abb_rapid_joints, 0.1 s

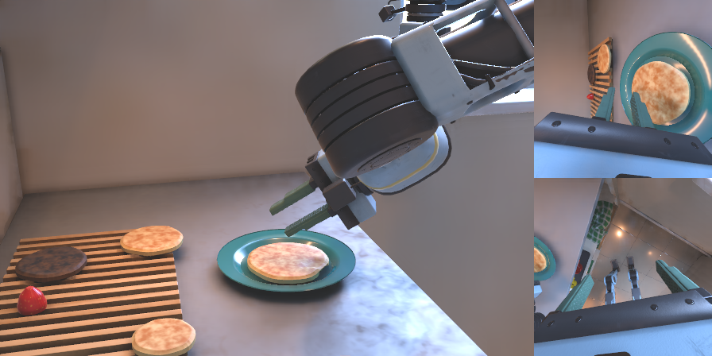R joints 97 30 -80 109 -94 98 -101, 421 -99 1027, 0 0 -100, 0 -100 0, 110. L joints 76 49 -102 123 2 -95 24, 458 282 884, 73 37 -57, -50 -26 -82, 29. Torso joints 486. Base. Camera 14 923 1204, 57 -76 -31, -80 -60 -1
T_ROB_R: MoveAbsJ [97.2,29.7,-79.7,109.3,-94.3,98.3,-101.3], vmax, fine, tool0;
T_ROB_R: g_MoveTo 110.0;
T_ROB_L: MoveAbsJ [75.7,49.5,-101.8,122.8,2.4,-94.6,23.8], vmax, fine, tool0;
T_ROB_L: g_MoveTo 28.9;
Set_torso [486.5];
Set_base [0.0,0.0,0.0];

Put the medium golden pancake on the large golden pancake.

T_ROB_R: MoveAbsJ [97.2,29.7,-79.7,109.2,-94.3,98.2,-101.4], vmax, fine, tool0;
T_ROB_L: MoveAbsJ [77.6,44.8,-97.5,111.6,9.3,-93.5,23.3], vmax, fine, tool0;
Set_base [-0.1,-0.2,0.0];
